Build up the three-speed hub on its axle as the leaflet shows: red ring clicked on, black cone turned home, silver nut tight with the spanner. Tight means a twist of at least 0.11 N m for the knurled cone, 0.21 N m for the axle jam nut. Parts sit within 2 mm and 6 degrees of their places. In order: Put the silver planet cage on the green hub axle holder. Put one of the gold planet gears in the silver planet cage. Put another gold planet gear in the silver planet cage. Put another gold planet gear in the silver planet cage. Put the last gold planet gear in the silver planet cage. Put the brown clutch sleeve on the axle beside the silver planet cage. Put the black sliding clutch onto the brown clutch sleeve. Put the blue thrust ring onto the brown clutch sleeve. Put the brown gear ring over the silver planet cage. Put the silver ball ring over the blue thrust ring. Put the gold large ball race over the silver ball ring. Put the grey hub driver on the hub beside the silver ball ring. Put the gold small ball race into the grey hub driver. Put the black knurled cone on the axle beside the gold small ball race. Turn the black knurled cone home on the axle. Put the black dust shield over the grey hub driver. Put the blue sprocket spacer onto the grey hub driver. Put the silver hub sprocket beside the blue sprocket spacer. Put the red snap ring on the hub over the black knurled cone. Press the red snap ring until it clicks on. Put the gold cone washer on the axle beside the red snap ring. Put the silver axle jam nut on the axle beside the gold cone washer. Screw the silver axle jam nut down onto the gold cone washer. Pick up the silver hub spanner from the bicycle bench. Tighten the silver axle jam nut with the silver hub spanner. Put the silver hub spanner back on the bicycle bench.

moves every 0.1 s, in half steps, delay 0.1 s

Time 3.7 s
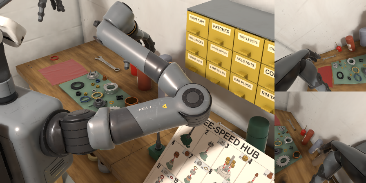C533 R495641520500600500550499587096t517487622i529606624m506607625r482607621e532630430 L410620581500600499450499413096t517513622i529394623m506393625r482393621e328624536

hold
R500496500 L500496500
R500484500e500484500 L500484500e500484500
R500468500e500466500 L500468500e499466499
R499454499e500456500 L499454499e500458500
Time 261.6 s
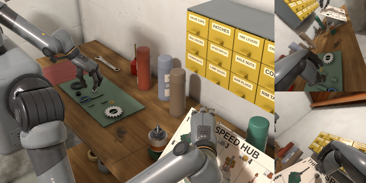C533 R541661450516556581509417555013t517532624i525561624m506561624r486561621e452684386 L441691559502600500404502527027t517475624i525432625m506431624r487460567e343596569

L432520574500504503500
L441522565501504501500
L451524555501504501500
L466528540
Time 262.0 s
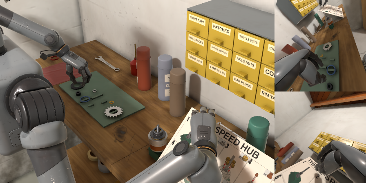C533 R541661450516556581509417555013t517532624i525561624m506561624r486561621e452684386 L428696574501600500404501529027t517475624i525432625m506431624r487460567e335596564

L480532526500502503500
L490534513
L496530504
L499518501
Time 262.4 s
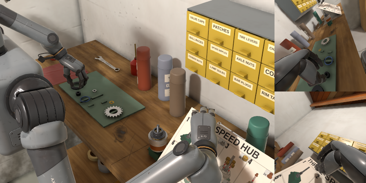C533 R541661450516556581509417556013t517532624i525561624m506561624r486561621e452684386 L424703579500600500405500530027t517475624i525432625m506431624r487460567e338597565

hold
hold
hold
hold
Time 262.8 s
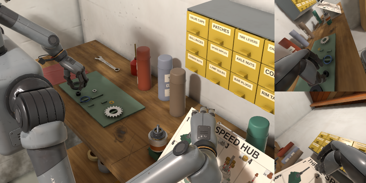C533 R541661450516556581509417556013t517532624i525561624m506561624r486561621e452684386 L424704579500600500405500530027t517475624i525432625m506431624r487460567e339597566

L501516501
L501532501
L501534501
L500530500
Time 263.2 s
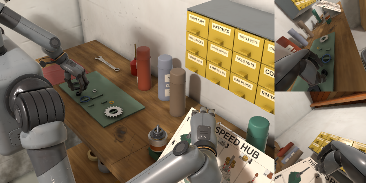C533 R541661450516556581509417556013t517532624i525561624m506561624r486561621e452684386 L424709579500600500405500530027t517475624i525432625m506431624r487460567e342597568

L500522500
L499514499
L499506499
hold
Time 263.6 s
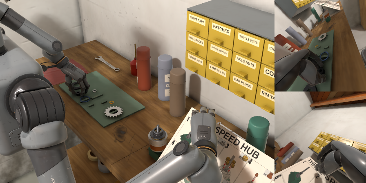C533 R541661450516556581509417556013t517532624i525561624m506561624r486561621e452684386 L424713579500600500405500530027t517475624i525432625m506431624r487460567e345598570

L500504500t500501500
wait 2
L499502499
L499500499t500497500i500503500m500503500
Lt500495500i500505500m500505500
hold
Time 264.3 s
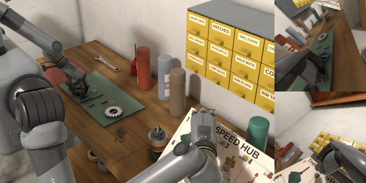C533 R541662450516556581509417556013t517532624i525561624m506561624r486561621e452684386 L424713579500600500405500530025t517474624i525433625m506433625r487460567e345598570

L500500500t500494500i500505500m500505500
Lt500494500i500505500m500505500
Lt500495500i500505500m500505500
Lt500499500i500500499m500505500
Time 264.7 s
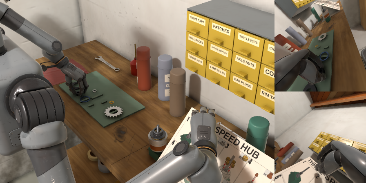C533 R541661450516556581509417555013t517532624i525561624m506561624r486561621e452684386 L424712579500600500405500530016t517470624i525438625m506439625r487460567e345598570

Lt500495498i500502499m500501499
Lt501491497i500504498m500502498r500500498
Lt501488497i500506499m500503498r500500497
Lt501491498i500505499m500503499
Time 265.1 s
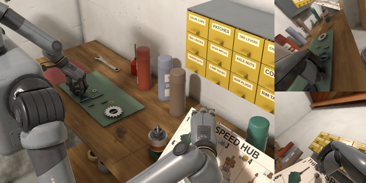C533 R541661450516556581509417556013t517532624i525561624m506561624r486561621e452684386 L424713579500600500405500530014t517469624i525438624m506440624r487460566e345598570

Lr500500497
Lr500500497
Lr500500497
Lt501491498r500500497
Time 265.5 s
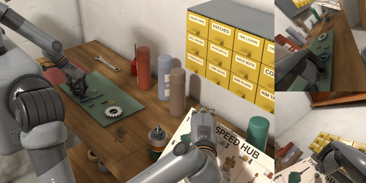C533 R541661450516556581509417556013t517532624i525561624m506561624r486561621e452684386 L424713579500600500405500530013t517469624i525438625m506440624r487460562e345598570

Lr500500497
L500492500i500506498m500504498
L500482500r500499498
L500470500t501491497r500499498
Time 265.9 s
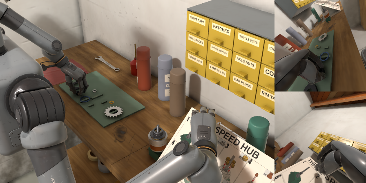C533 R541661450516556581509417556013t517532624i525561624m506561624r486561621e452684386 L424711579500600500405500530013t517469624i525439625m506440624r487460559e345598570

L500460497t501490497
L503450494r500499499
L510444487
L527448470r500499499
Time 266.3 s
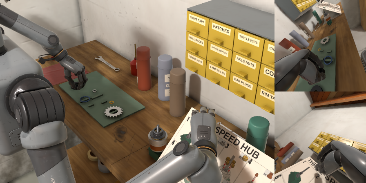C533 R541661450516556581509417556013t517532624i525561624m506561624r486561621e452684386 L424702578500600500405500530013t517469624i525439625m506440624r487458557e339597566

L544456453t501489497r500499499
L558468436
L568478426
L572480419
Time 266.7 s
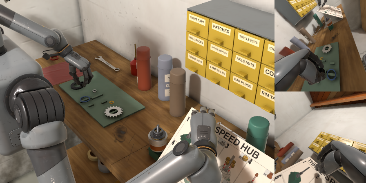C533 R541661450516556581509417556013t517532624i525561624m506561624r486561621e452684386 L434693567500600500405500530013t517468624i525439625m506440624r486457556e337596565

L572480416
L570480418
L570480418499502499500
L572480419
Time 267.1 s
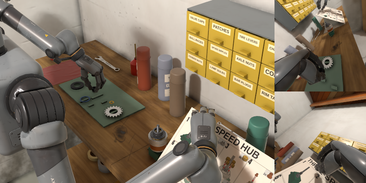C533 R541661450516556581509417556013t517532624i525561624m506561624r486561621e452684386 L450689549500600500405500530013t517468624i525439625m506440624r486457556e348597571

L570480421
L570480421e586512524
L572480419e599512517
L572480419e599512511
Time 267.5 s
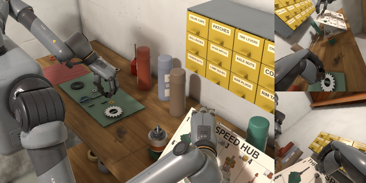C533 R541661450516556581509417556013t517532624i525561624m506561624r486561621e452684386 L465685531500600500405500531013t517468624i525439625m506440624r486457556e366600577

L570480421e599512503
L570478421e605510491
L572478419e603506484
L572480419e605504474
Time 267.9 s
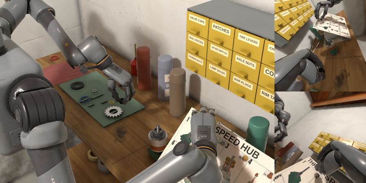C533 R541661450516556581509417556013t517532624i525561624m506561624r486561621e452684386 L480680513499600500405500531013t517468624i525439625m506440624r486457556e389602577

L570480421e599502466
L568482421500502497500e592500459
L566486422e588504452
L565488426
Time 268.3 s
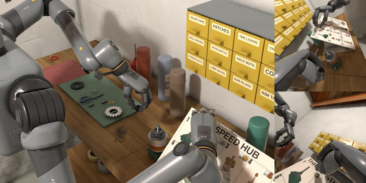C533 R541662450516556581509417556013t517532624i525561624m506561624r486561621e452685386 L496677495500600500405500532013t517468624i525439625m506440624r486457556e412602569

L561494433
L549500445
L537504457
L523512477
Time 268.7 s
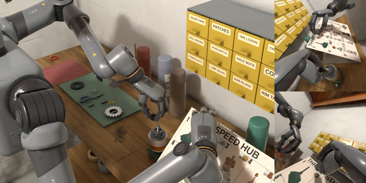C533 R541662450516556581509417556013t517532624i525561624m506561624r486561621e452685386 L508676480500600500405500532013t517468624i525439625m506440624r486457556e427604558

L510518490
L501514499
hold
hold
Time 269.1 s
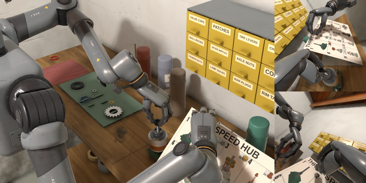C533 R541661450516556581509417556013t517532624i525561624m506561624r486561621e452685386 L510679478500600500405500532013t517468624i525439625m506440624r486457556e431607555

L500500500
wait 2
L500502500
L500506500
hold
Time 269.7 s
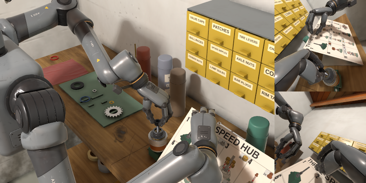C533 R541661450516556581509417556013t517532624i525561624m506561624r486561621e452685386 L510679478501600500405501532013t517468624i525439625m506440624r486457556e431607555

L500502500
L499502501
L497502500
hold
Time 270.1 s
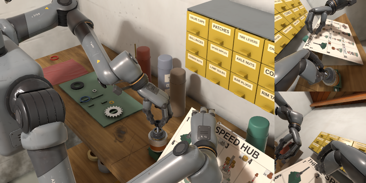C533 R541662450516556581509417555013t517532624i525561624m506561624r486561621e452685386 L510680478501600500405501532013t517468624i525439625m506440624r486457556e431608555

L499500499
L500500497
hold
L503500500
